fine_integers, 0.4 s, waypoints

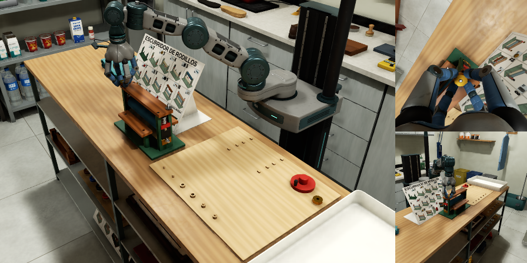R 656 -268 198, 0 0 -100, -100 8 0, 24, tips 0 -22 158, 21 0 158, 0 21 157, -23 0 158. Base. Camera 1209 986 875, -48 -67 -56, -81 59 0
65573,-26820,19786,-21253,23104,-39,2445,0,-2199,15813,2103,0,15791,0,2146,15744,-2257,0,15769,0,0,0

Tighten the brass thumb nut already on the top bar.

65542,-26718,19842,-26622,16638,-8,3882,0,-2924,15719,3015,0,15700,0,2914,15744,-2858,0,15762,-31,2,-7
